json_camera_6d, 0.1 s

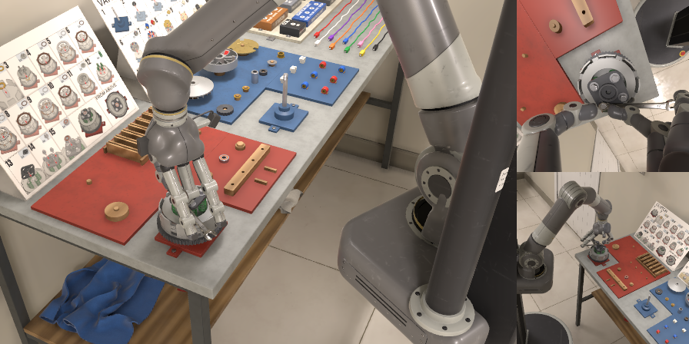R -161 41 1165, -4 77 64, 57 54 -62, 15, tips 0 -21 158, 30 119 162, 0 18 160, -30 118 163. Base. Camera 862, 1 -79 -61
{"arm": {"position": [-0.161, 0.041, 1.165], "rotation": [0.820, -0.337, 0.463, 0.571, 0.542, -0.617], "gripper": 0.015, "thumb": [0.000, -0.021, 0.158], "index": [0.030, 0.119, 0.162], "middle": [0.000, 0.018, 0.160], "ring": [-0.030, 0.118, 0.163]}, "base": [0.000, 0.000, 0.000]}

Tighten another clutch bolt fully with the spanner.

{"arm": {"position": [-0.161, 0.035, 1.162], "rotation": [0.809, -0.357, 0.466, 0.580, 0.607, -0.543], "gripper": 0.014, "thumb": [0.000, -0.020, 0.158], "index": [0.030, 0.124, 0.158], "middle": [0.000, 0.018, 0.161], "ring": [-0.030, 0.123, 0.158]}, "base": [0.000, 0.000, 0.000]}
